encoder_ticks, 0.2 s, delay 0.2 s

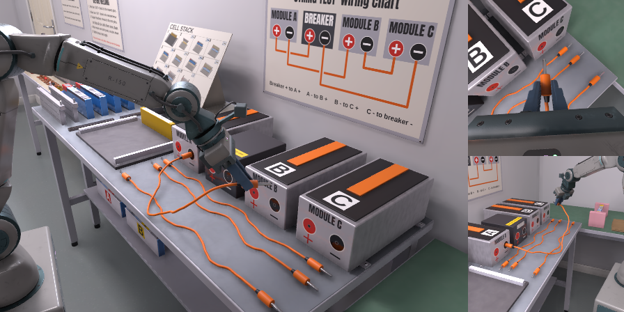R joints -10 11 -35 104 5 32 2, 582 -211 1035, 51 -28 -82, -46 -89 2, 17. Torso joints 402. Camera 210 -850 1451, 42 80 -43, 88 -47 0
1931,2172,1654,3231,2100,2409,2070,17,402

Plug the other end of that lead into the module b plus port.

1968,2133,1758,3334,2223,2342,1833,0,402
